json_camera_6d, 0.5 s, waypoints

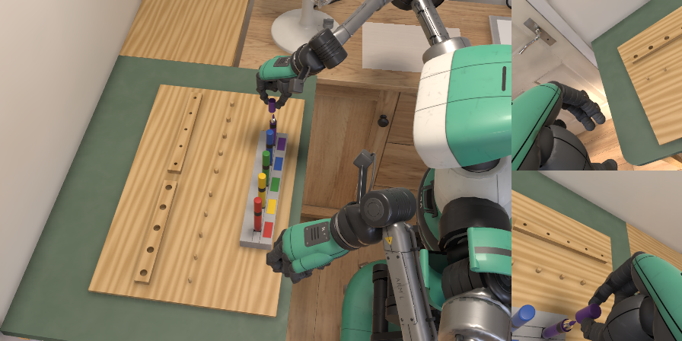R 37 -157 1300, -3 59 81, -88 -40 25, 5, tips 15 32 124, 16 58 125, 7 45 63, -10 41 57, -21 41 51. L 77 153 938, 1 59 80, 100 0 -1, 42, tips 15 -18 124, 23 -75 125, 6 -75 125, -10 -40 66, -21 -39 59. Base. Camera 1121, 0 -60 -80
{"right": {"position": [0.037, -0.157, 1.300], "rotation": [-0.471, 0.706, -0.530, -0.882, -0.399, 0.252], "gripper": 0.005, "thumb": [0.015, 0.032, 0.124], "index": [0.016, 0.058, 0.125], "middle": [0.007, 0.045, 0.063], "ring": [-0.010, 0.041, 0.057], "little": [-0.021, 0.041, 0.051]}, "left": {"position": [0.077, 0.153, 0.938], "rotation": [0.006, -0.805, 0.594, 1.000, 0.001, -0.010], "gripper": 0.042, "thumb": [0.015, -0.018, 0.124], "index": [0.023, -0.075, 0.125], "middle": [0.006, -0.075, 0.125], "ring": [-0.010, -0.040, 0.066], "little": [-0.021, -0.039, 0.059]}, "base": [0.000, 0.000, 0.000]}

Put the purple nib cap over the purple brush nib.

{"right": {"position": [0.040, -0.152, 1.300], "rotation": [-0.473, 0.703, -0.530, -0.880, -0.400, 0.256], "gripper": 0.000, "thumb": [0.017, 0.042, 0.121], "index": [0.017, 0.049, 0.122], "middle": [0.007, 0.045, 0.063], "ring": [-0.010, 0.042, 0.056], "little": [-0.021, 0.041, 0.051]}, "left": {"position": [0.076, 0.152, 0.938], "rotation": [0.006, -0.805, 0.594, 1.000, 0.001, -0.010], "gripper": 0.042, "thumb": [0.015, -0.017, 0.124], "index": [0.023, -0.075, 0.125], "middle": [0.006, -0.075, 0.125], "ring": [-0.010, -0.040, 0.066], "little": [-0.021, -0.040, 0.059]}, "base": [0.000, 0.000, 0.000]}
